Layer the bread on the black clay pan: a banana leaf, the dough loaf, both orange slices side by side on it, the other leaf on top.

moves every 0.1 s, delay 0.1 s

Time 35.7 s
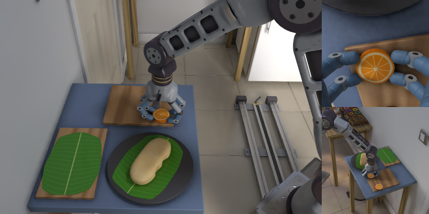C543 R499674420500600500402500519041t518472631i518529631m482529631r482471630e560556375

Rt500499500i500499500m500495500r500505500
Rm500499500r500505500
Rr500501500
Rt500502499i500497499m500498499r500501499
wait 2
R500499500r500502500
R500497500
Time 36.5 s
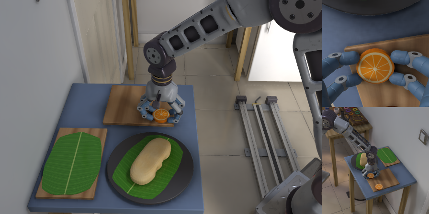C543 R499674420500600500402500519042t518471631i518529631m482528630r482472630e560556375

R500493500502501502500
R501488500504502505500
R501478499506504509500
R501470496508505513500
R499467488508506514500
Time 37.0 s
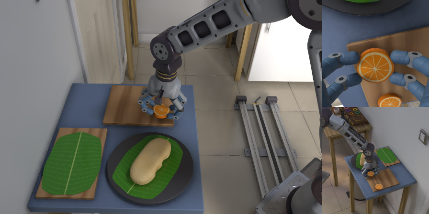C543 R499667420490599507403489523042t518471631i518529631m482528631r482472631e566552371

R497470478506506512500
R494478466503505510500
R491487455500505509500
R489495450497505507500
R489499448495504504500
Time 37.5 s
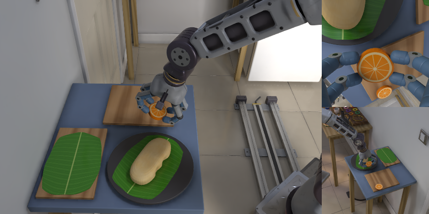C543 R496655406472595516410469530042t518471631i518529631m482528631r482472631e582545356

R489502448493504500500
R488504449492505497500
R488506452492505493500
R489508458492505490500
R492514469493505487500
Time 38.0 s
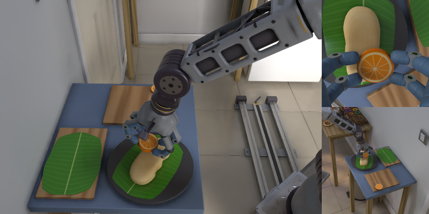C543 R489657376477597507413477543042t518471631i518529631m482528631r482472631e581544351

R494517480494505485500
R496517491495504487500
R498513498497503491500
R499507500498502495500
hold
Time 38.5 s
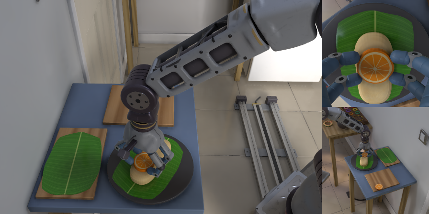C543 R488664368499600500414499551042t518471631i518529631m482528630r482472631e566549352

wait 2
Rt500501500i500498500
Rt500499500i500501500m500501500r500499500
Rt500497501i500503501m500503501r500497501
Rm500504501r500496501
Rt500497500i500503500
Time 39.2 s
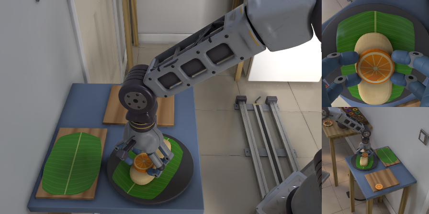C543 R487664368500600499414500551046t518469631i518531631m482530631r482470631e564549352

Rt500499500
R500499500i500501500
R500497500
hold
hold
hold
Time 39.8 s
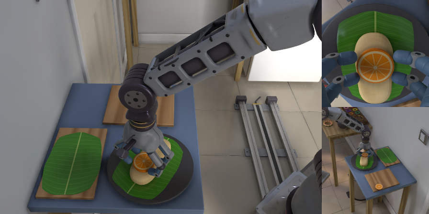C543 R487664368500600499414500551049t518468631i518533631m482532631r482467632e565549352

R501491501501499503500t500500499i500499499m500500499r500500499
R501482503503497506500
R503481512505495510500
R504486523506493514500
R506490536507493514500
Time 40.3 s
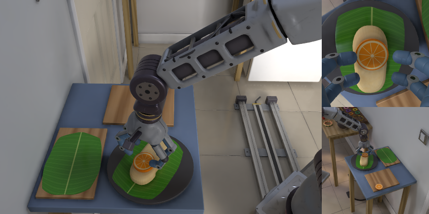C543 R488658371491600503412491547048t518468631i518532631m482532631r482468631e572547351

R507496545509493512500
R507500550510493510500
R507501552510494508500
R507502553510494505500
R507503553509494502500
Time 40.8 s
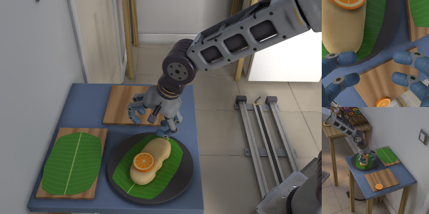C543 R491656395469594515412465532048t518468631i518532631m482532630r482468631e582545353

R506503553509494500500
R506503553508494498500
R506505553506494496500
R506505553505494495500
R505505552504494493500
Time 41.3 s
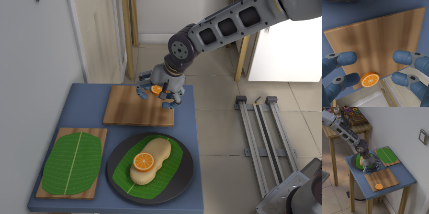C543 R495658427468591524408464514048t518468631i518532631m482532630r482468631e577547363

R505506550502494491500
R504508544499494491500
R503509535497494491500
R502512522496494492500
R501515511496495493500
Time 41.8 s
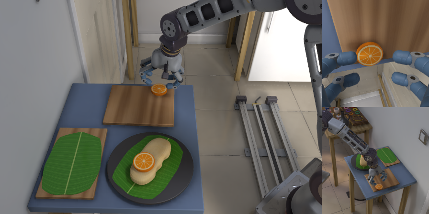C543 R497662450480596520402479503048t518468631i518532631m482532630r482468631e568554378

R500510504
hold
R500500500500500500500
R500500500
hold
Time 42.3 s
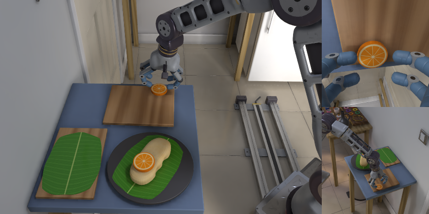C543 R498666452484597516401484500048t518468631i518532631m482532630r482468631e564557383

R500501500
R499507501498500497500
R498513502495500495500
R498517502492500493500
R499516501491500492500
R499513501492500492500
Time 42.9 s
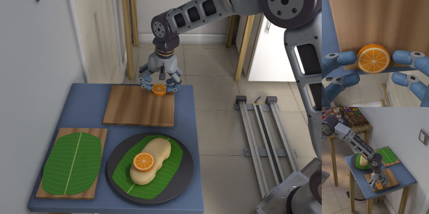C543 R497669452489599511401489501048t518468631i518532631m482532630r482468631e560561388

R499508500494500494500
R499504500496500497500
R500501500
hold
hold
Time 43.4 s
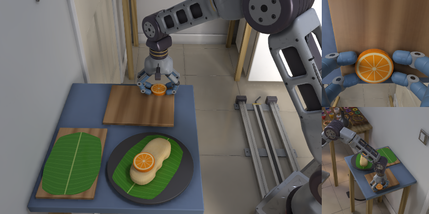C543 R497674452500600500400500501048t518468631i518532631m482532630r482468630e555566393

R500501500r500501500
R500503500
R500504500
Rt500500501r500500501
R500503500500500499500t500503500i500497500m500496500r500504501
R500502500t500505500i500495500m500495500r500505501
R500502500500500500500
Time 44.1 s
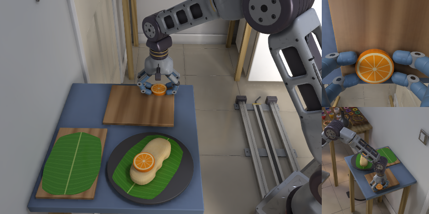C543 R497674452500600500400500502047t518468630i518532630m482532630r482469630e555566393

Rt500505500i500495500m500495500r500505500
Rt500505500
Ri500495500m500495500r500505500
Rt500499500m500495500r500505500
R500502499i500499500m500499500
Rt500500499i500498499m500498499r500502499
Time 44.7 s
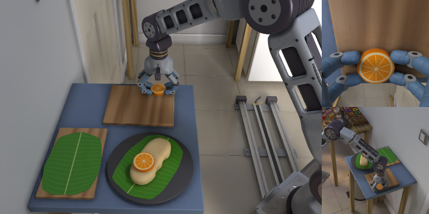C543 R497674452500600500400500502040t518472631i518529631m482528631r482472631e555566393

R500502500
R500501500
Rr500502500
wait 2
R500499500
R500497500
R501492500502501502500
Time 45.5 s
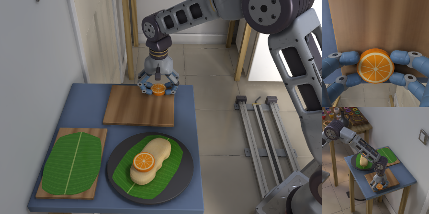C543 R497674452500600500400500502041t518471630i518529630m482529630r482472631e555566393

R501487499504503505500
R501477498507505508500
R501469494510507511500
R501467483510507512500
R500471471508507512500
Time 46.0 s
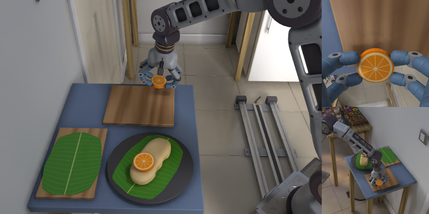C543 R497662450487598513401486509041t518471630i518529630m482529630r482472631e563558385

R500480459505507511500
R500488450502507510500
R499494445499507508500
R499498444497507506500
R499501445495506504500
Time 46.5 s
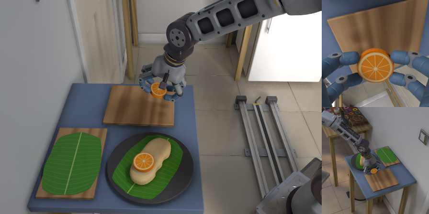C543 R497654429472594522407468520041t518471630i518529630m482529630r482472631e577547364

R499502445493506502500
R498503445492507499500
R498504446491507496500
R498505449490506493500
R497508453490506491500
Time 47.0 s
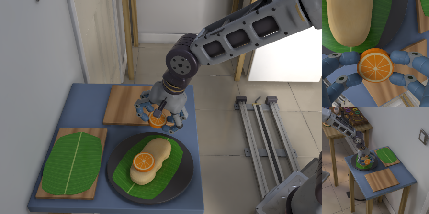C543 R496656395475596513411472537041t518471630i518529630m482529630r482472631e583544354

R497513464491507488500
R498517476492507486500
R498516488493506488500
R498513496495504491500
R499508500497502495500
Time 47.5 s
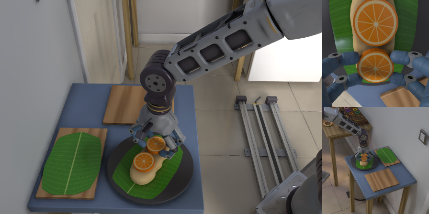C543 R495663381497600501413497550041t518471630i518529630m482529630r482472631e572547355

hold
R500500501500500500500
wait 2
Rt500500501i500499500m500499500r500501499
R500500500t500498501i500502501m500502501r500498500
Rt500497501i500504501m500504501r500496501
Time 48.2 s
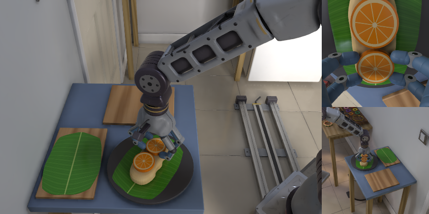C543 R495664381500600500414500551042t518471631i518529630m482529631r482472631e569548356

Rt500497500r500496500
Rr500497500
Rr500499500
R500498500
R500496500
R500491500
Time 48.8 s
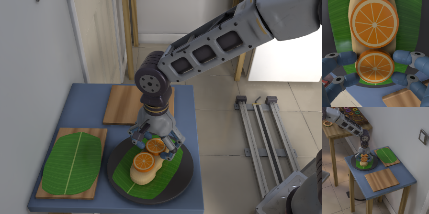C543 R495664381500600500414500551049t518467631i518532631m482532631r482467631e569548356

R500487500
R500484500
R500485500
R500491500
hold
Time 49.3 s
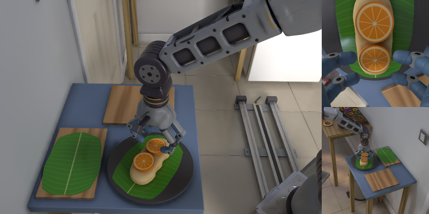C543 R495658381500600500414500551049t518467631i518532631m482532631r482468631e572547355

R500500500
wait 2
Rt500496505i500505505m500505505r500495505
Rt500483513i500518513m500518513r500482513
Rt500473515i500532515m500532515r500468515
Rt500467509i500534509m500534509r500466509
Rt500478503i500521502
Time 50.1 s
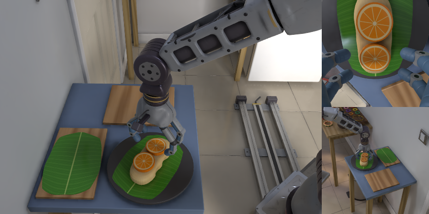C543 R495657381500600500414500551086t518450644i518552644m482552645r482448644e573547355

Rt500487499i500509499
hold
hold
R500494500500505503500t500505500i500498500m500498500r500502500
R499488500500510506500t500510500i500494500m500495500r500505500
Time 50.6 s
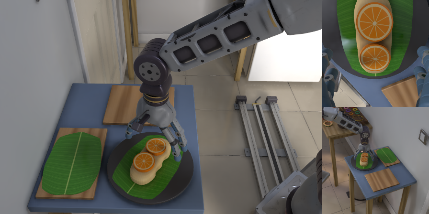C543 R495657381500600500414500551126t518426646i518573646m482574647r482426647e573547355

R495486503500514508500t500512500i500491500m500492500r500508500
R490490506499516509500t500510500i500490500m500491500r500510500
R484495509499516509500t500507500i500490500m500490500r500510500
R478499512498516509500t500505500i500490500m500490500r500510500
R472502515497516510500t500504500i500489500m500490500r500510500
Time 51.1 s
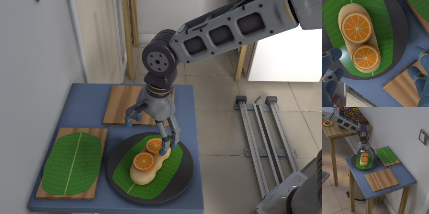C543 R491651383485599501430489571103t518441647i518561647m482562647r482439647e578545353

R469503517497516510500t500505500i500489500m500490500r500511500
R467506517497516509500t500506500i500489500m500490500r500511500
R466506518496516509500t500507500i500495500m500491500r500504500
R465507518495515509500t500507500i500496500m500497500r500504500
R466507518495515509500t500504500i500499500m500501500r500500499
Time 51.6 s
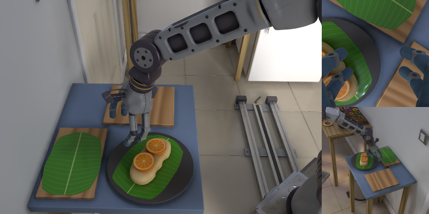C543 R473654392469595502458485589079t518450647i518545647m482547647r482453647e569549359

R468508517495515509500t500499500i500492499m500495499r500507499
R472507516494515509500i500499500m500499499r500501500
R476508513493515508500t500502500m500498500r500501500
R481508511492514508500t500502500i500500501m500498500r500502500
R488510507493512508500t500505500i500493500m500492500r500508500
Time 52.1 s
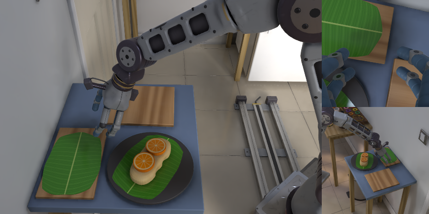C543 R456657401455589502487491599074t518453647i518542646m482544646r482456646e558554365

R494510504494510507500t500502500i500501500m500501500r500500501
R498507501496506504500m500502500r500497500
Rr500496500
R500500500
Rm500501500
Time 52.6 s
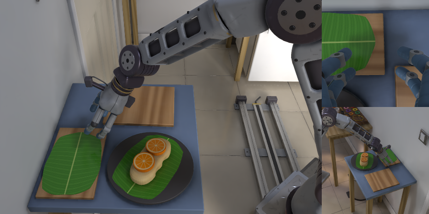C543 R452661403447585501502500600070t518456647i518543647m482543647r482457647e556556367

R498500500t500502500i500498500m500498500r500502500
R488503500499499498500t500505500i500495500m500496500r500505500
R476505499497499495500
R469508499496499494500t500504500i500494500m500494500r500506500
R467509500496500493500t500501500i500499500m500499500r500501500
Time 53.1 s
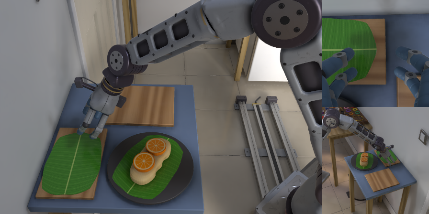C543 R445663403451587498501503600062t518461647i518539647m482539647r482461647e551559369

R472513500495500493500
R480515500495499493500m500501500
R490513500496499494500
R497510500497500495500
R500505500
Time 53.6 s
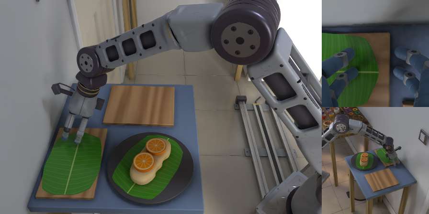C543 R435669403462592491501510600061t518461647i518538647m482538647r482462647e536570374

Rt500502500i500498500m500498500r500502500
R500504501499499500500t500503500i500496500m500496500r500504500
R500503502t500507499i500491499m500491499r500510499
R501503503t500510498i500486497m500486497r500515498
R501503503500500500500t500507499i500491499m500491499r500513499
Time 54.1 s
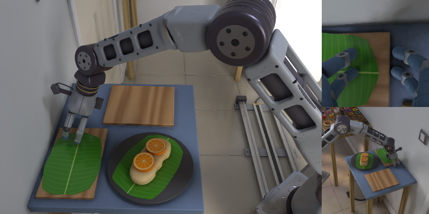C543 R435670403464593488501513599050t518466646i518532646m482532646r482464646e535572375

R500503504t500508499i500490498m500489498r500516498
R500503503499500501500t500499502i500504502m500503502r500499502
R500503503t500498501i500502501m500502501r500499501
R501503503500500500500t500497501i500506502m500504501r500499502
R500503502500500500500m500501500
